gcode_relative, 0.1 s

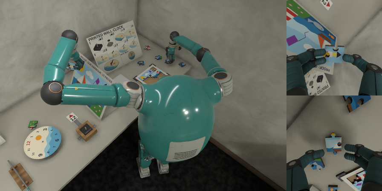R 623 -190 31, 1 1 -100, -100 -2 -1, 45, tips 0 -31 130, 12 31 131, -12 31 131. L 339 530 314, 22 20 -95, 25 94 25, 37, tips 0 28 130, 12 -27 131, -12 -27 131. Base. Camera -486 329 1077, 58 -17 -80, -20 -98 7

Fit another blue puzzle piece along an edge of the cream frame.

T1 G91 G1 X-0.1 Y-0.2 Z-0.6 A0.0 B0.0 C0.0 S45.4
T2 G91 G1 X13.5 Y-24.4 Z8.9 A0.5 B-1.0 C-2.8 S22.6
